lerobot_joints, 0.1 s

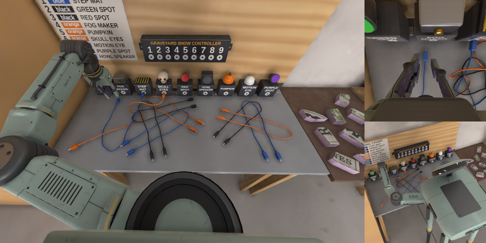R joints -78 91 81 82 -89 -84 -3, 751 358 72, 26 0 -97, 0 -100 0, 26. Torso joints 621. Base. Head 1 53. Camera 230 2 542, 60 1 -80, 2 -100 0
{"j1.pos": -78.5, "j2.pos": 91.1, "j3.pos": 80.8, "j4.pos": 82.0, "j5.pos": -89.0, "j6.pos": -84.4, "j7.pos": -3.4, "grip.pos": 22, "t1.pos": 620.8, "forward.pos": 0.0, "left.pos": 0.0, "turn_left.pos": 0.0, "pan.pos": 1.2, "tilt.pos": 53.1}

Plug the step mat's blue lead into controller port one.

{"j1.pos": -78.6, "j2.pos": 91.0, "j3.pos": 81.0, "j4.pos": 82.4, "j5.pos": -88.6, "j6.pos": -84.2, "j7.pos": -3.8, "grip.pos": 22, "t1.pos": 620.7, "forward.pos": 0.0, "left.pos": 0.0, "turn_left.pos": 0.0, "pan.pos": 1.2, "tilt.pos": 53.1}
